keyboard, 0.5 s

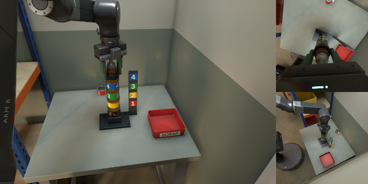R -93 348 638, -1 100 0, 80 0 60, 56. Base. Camera 605, 1 56 83, 100 -3 0

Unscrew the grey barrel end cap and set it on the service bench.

> q12 x10
